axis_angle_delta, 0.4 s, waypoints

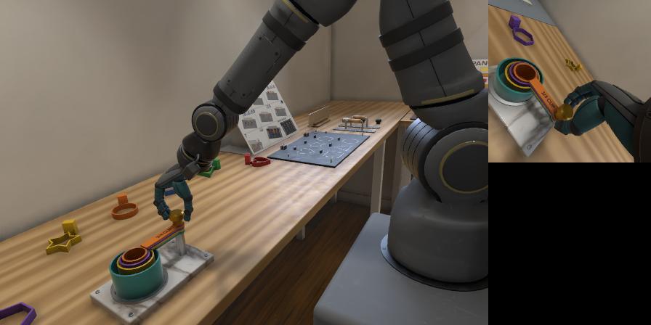R 488 117 967, -1 -1 -100, 98 19 -1, 33, tips 13 17 104, 20 62 106, 5 62 105. Base. Camera 48 472 1254, 57 -76 -33, -81 -58 -7

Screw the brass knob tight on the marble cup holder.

position: 0.2 0.1 0.2; rotation: 0.01 0.00 1.00 30.9; gripper: 3.3; thumb: 0.0 -0.1 0.0; index: 0.0 0.0 0.0; middle: 0.0 0.0 0.0
base: 0.0 0.0 0.0
